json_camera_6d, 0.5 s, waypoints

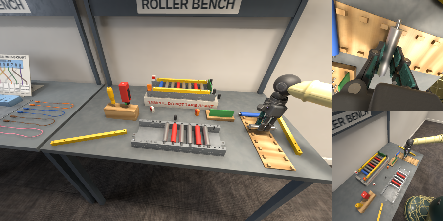R 498 79 697, -1 80 60, -11 59 -80, 23. Base. Camera 542, 0 -80 -61
{"arm": {"position": [0.498, 0.079, 0.697], "rotation": [0.994, 0.073, -0.087, -0.113, 0.594, -0.796], "gripper": 0.023}, "base": [0.000, 0.000, 0.000]}

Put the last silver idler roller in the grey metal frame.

{"arm": {"position": [0.370, 0.049, 0.667], "rotation": [0.973, -0.139, 0.185, 0.231, 0.582, -0.780], "gripper": 0.000}, "base": [0.000, 0.000, 0.000]}
